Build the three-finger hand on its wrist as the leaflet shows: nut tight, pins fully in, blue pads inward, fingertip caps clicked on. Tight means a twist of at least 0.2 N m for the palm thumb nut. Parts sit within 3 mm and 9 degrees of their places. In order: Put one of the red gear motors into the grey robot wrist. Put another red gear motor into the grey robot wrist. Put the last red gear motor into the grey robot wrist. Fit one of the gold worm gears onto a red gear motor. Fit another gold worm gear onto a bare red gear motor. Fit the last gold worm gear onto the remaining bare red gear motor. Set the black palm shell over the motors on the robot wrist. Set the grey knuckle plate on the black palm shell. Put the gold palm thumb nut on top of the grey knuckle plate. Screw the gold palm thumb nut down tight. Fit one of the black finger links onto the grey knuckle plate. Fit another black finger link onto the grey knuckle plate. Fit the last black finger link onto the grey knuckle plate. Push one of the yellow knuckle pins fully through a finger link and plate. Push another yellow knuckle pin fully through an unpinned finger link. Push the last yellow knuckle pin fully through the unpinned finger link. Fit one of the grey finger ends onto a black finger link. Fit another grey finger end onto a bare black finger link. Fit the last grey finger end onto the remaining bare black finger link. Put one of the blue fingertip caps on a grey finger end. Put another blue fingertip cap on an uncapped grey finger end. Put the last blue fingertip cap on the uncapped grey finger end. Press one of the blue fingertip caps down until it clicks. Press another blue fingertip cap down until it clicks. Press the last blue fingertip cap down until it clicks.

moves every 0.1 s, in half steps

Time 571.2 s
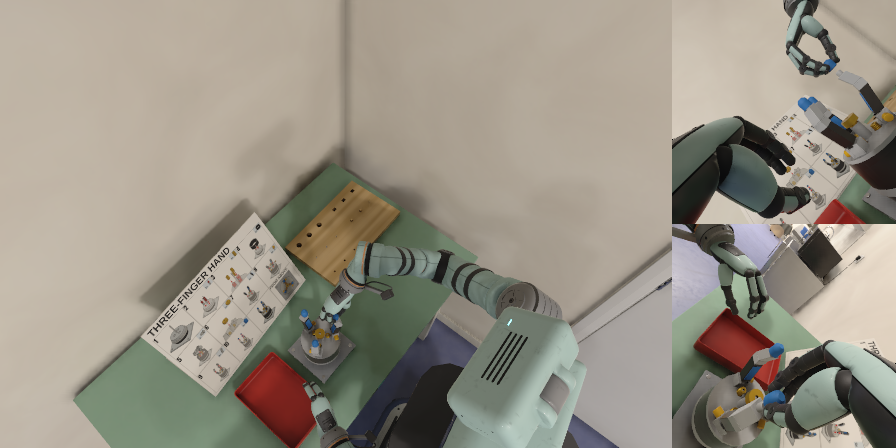C559 R497773344497600499418497442008t512529604i520550606m505550605e569776380 L484790302464572560538570439024t513479604i518442605m504442605e471757199

hold
hold
R503498501
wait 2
R504500502494500501500
R504504502487500501500
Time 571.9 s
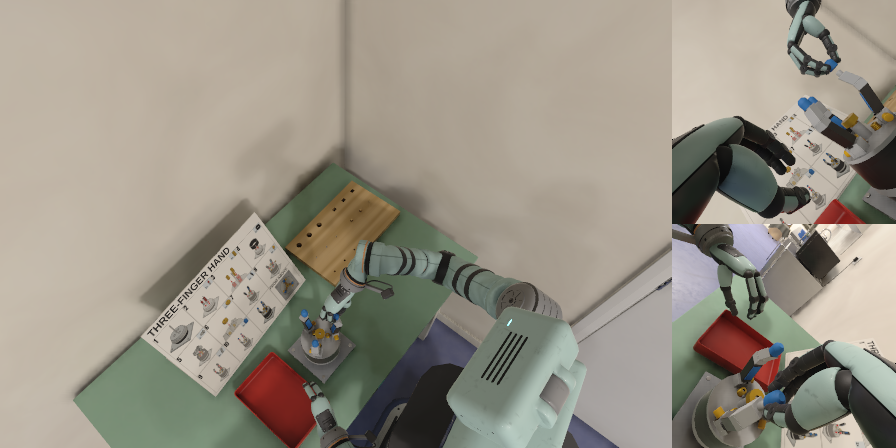C559 R497774345496600496418494443008t512529604i520550606m505550605e569777379 L484790302464572560538570439024t513479604i518442605m504442605e471757199

R503506501487500501500
R503504501492500503500
R503504501
R502502499
R502502499
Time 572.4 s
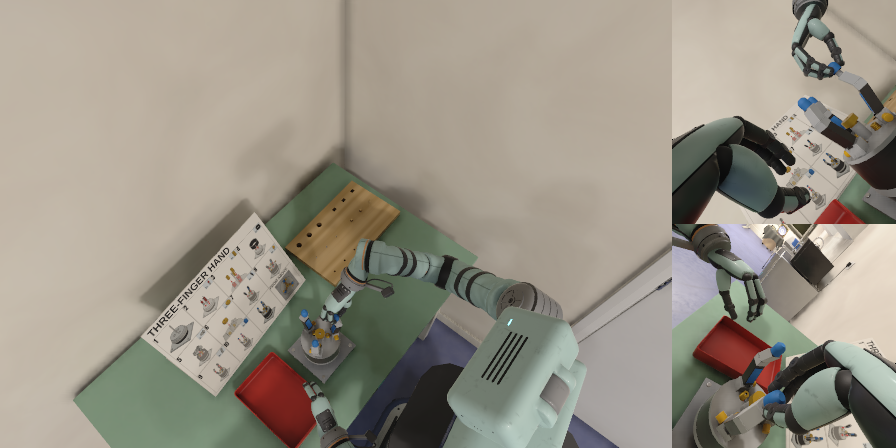C559 R497776345495599490418491443008t512529604i520550606m505550605e572780377 L484790302464572560538570439024t513479604i518442605m504442605e471757199

R502502499
hold
R503500501
hold
hold
hold
